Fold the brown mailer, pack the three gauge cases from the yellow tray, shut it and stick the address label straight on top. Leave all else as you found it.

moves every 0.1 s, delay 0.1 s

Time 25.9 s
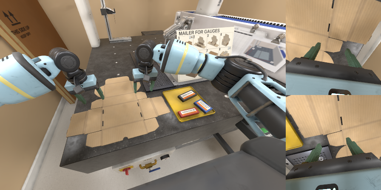C545 R500593346493600498404493473080e575544315 L439593329507600503404508473080e392545264 E486546

hold
R496515499 L498514501499500501500
R492528498500499500500 L497527501499499502500
R493528499 L499528501
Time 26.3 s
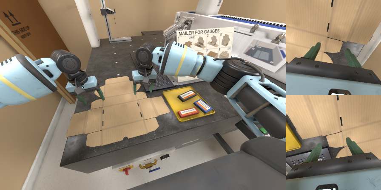C545 R499597346493600498404493473080e574545315 L438597329506600502404507473080e392546264 E486546

R496518500 L501519501
R499509499 L502509500
L501503500
R500505499
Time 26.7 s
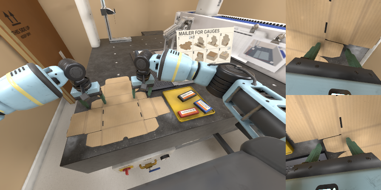C545 R498602346494600499404494472080e572550315 L438603330505600502404505473080e392550265 E486546

hold
L502503500
R498503498 L504502501
R495501498 L506500501
R491500497 L510500502
